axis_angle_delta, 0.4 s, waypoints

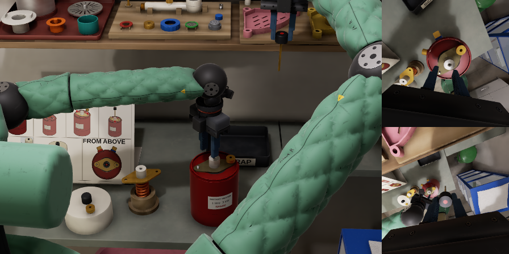R 880 -375 526, 0 1 -100, 0 -100 -1, 30. L 783 -208 225, -1 0 -100, -66 -76 1, 34. Camera -481 -396 1182, 81 15 -57, 17 -98 -2

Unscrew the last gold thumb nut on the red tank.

right position: 0.0 0.0 0.0; rotation: 0.59 -0.16 0.79 0.1; gripper: 0.0
left position: 1.9 -5.1 -0.1; rotation: -0.01 -0.02 -1.00 23.0
